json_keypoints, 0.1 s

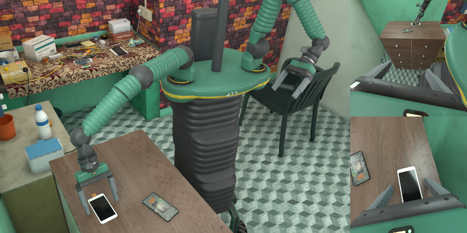R 500 -662 253, 43 12 -90, 26 -97 0, 100. L 341 177 493, 24 -70 -67, -97 -14 -20, 110. Base. Camera 1311 -698 1212, -76 29 -58, 34 94 3
{"right": {"points": [448.7, -675.9, 360.8, 484.4, -604.0, 253.3, 515.4, -720.0, 253.0]}, "left": {"points": [311.7, 261.6, 573.4, 278.1, 168.0, 480.0, 404.0, 186.5, 506.6]}, "base": [0.0, 0.0, 0.000]}

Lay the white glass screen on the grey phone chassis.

{"right": {"points": [448.4, -675.7, 353.2, 484.5, -604.1, 245.6, 515.4, -720.0, 245.7]}, "left": {"points": [311.7, 261.9, 573.3, 278.0, 168.2, 479.9, 403.9, 186.7, 506.6]}, "base": [-0.1, 0.0, 0.000]}
